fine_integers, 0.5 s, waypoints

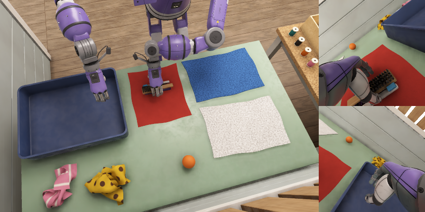R 458 -447 163, 0 0 -100, 100 1 0, 29, tips 15 24 124, 21 69 125, 4 69 125, -13 70 122. L 421 -216 32, 0 0 -100, -100 3 0, 61, tips 16 -9 125, 22 -84 126, 4 -85 126, -13 -85 121. Base. Camera 915 -310 1040, -36 9 -93, 23 97 1
45837,-44703,16269,22132,22275,68,2944,1534,2449,12425,2084,6920,12514,385,6866,12524,-1257,6975,12194,42130,-21552,3214,-21897,22512,-32,6060,1551,-901,12458,2168,-8440,12599,432,-8481,12572,-1280,-8451,12142,0,0,0

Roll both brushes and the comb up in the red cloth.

45823,-44626,16373,22131,22275,70,2931,1544,2432,12427,2080,6943,12505,388,6945,12555,-1255,6980,12191,42113,-19490,8714,-21898,22520,-34,6102,1559,-909,12460,2164,-8462,12599,436,-8502,12575,-1275,-8475,12112,17,7,1
